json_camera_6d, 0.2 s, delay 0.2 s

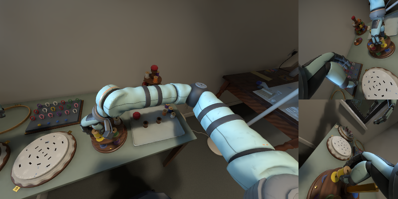R -209 126 392, -9 70 70, -99 -10 -2, 20, tips 13 22 105, 20 54 106, 5 54 105. L -410 55 246, -8 70 71, -27 67 -69, 39, tips 12 -13 104, 20 -65 105, 5 -65 105. Base. Head -20 31. Camera 520, 9 -70 -71
{"right": {"position": [-0.209, 0.126, 0.392], "rotation": [-0.057, 0.702, -0.710, -0.995, -0.102, -0.021], "gripper": 0.020, "thumb": [0.013, 0.022, 0.105], "index": [0.020, 0.054, 0.106], "middle": [0.005, 0.054, 0.105]}, "left": {"position": [-0.410, 0.055, 0.246], "rotation": [0.960, 0.245, -0.134, -0.268, 0.670, -0.693], "gripper": 0.039, "thumb": [0.012, -0.013, 0.104], "index": [0.020, -0.065, 0.105], "middle": [0.005, -0.065, 0.105]}, "base": [0.000, 0.000, 0.000], "head": [-0.346, 0.546]}

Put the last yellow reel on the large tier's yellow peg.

{"right": {"position": [-0.209, 0.129, 0.394], "rotation": [-0.057, 0.702, -0.710, -0.995, -0.102, -0.020], "gripper": 0.005, "thumb": [0.015, 0.040, 0.100], "index": [0.018, 0.043, 0.102], "middle": [0.005, 0.047, 0.102]}, "left": {"position": [-0.410, 0.055, 0.246], "rotation": [0.960, 0.245, -0.134, -0.268, 0.669, -0.693], "gripper": 0.039, "thumb": [0.013, -0.014, 0.104], "index": [0.020, -0.066, 0.105], "middle": [0.005, -0.065, 0.105]}, "base": [0.000, 0.000, 0.000], "head": [-0.345, 0.546]}
